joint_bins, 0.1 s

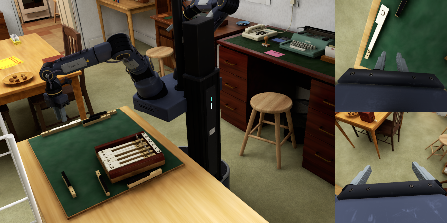R joints 13 -44 -14 137 13 37 119, 297 -308 247, 80 14 -59, 24 -97 9, 110. L joints -43 -37 -92 84 -50 78 46, 102 663 104, -1 0 -100, -99 -13 0, 27. Torso joints 460. Base. Camera -1220 1289 844, 63 -61 -48, -73 -68 -9

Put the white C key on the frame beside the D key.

128 128 128 128 128 128 128 255 119 127 127 125 125 131 120 64 128 128 128 128
